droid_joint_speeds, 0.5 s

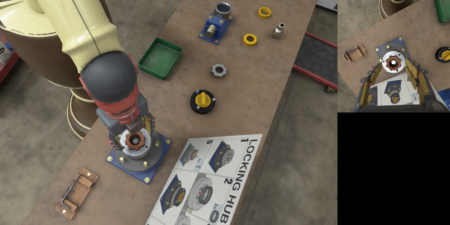R joints 37 15 30 91 -1 43 -7, 482 -344 161, 0 -1 -100, 50 87 -1, 76. Torso joints 259. Camera 629 -487 726, -13 38 -91, 94 35 1

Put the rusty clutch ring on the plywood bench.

[0.00, 0.05, 0.03, -0.01, 0.00, -0.07, 0.01, 0.42, 0.000]
